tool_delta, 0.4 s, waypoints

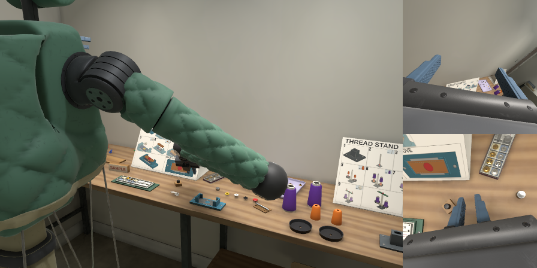R -52 623 1443, 14 80 58, 97 1 -24, 20. L -599 32 1768, 92 12 37, 39 -33 -86, 110. Base. Camera 711, 0 29 96, 100 1 0

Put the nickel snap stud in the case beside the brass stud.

R544643535489500513500 L500500500 B500500500
